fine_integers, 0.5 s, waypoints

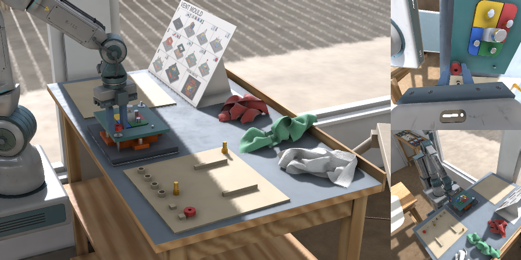R 341 -37 950, 0 -1 -100, 98 18 0, 26. Base. Camera -124 -1539 1674, 38 82 -43, 91 -42 0
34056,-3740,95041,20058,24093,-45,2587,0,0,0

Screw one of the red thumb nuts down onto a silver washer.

34055,-3734,94635,20060,24093,-35,1584,-17,0,0
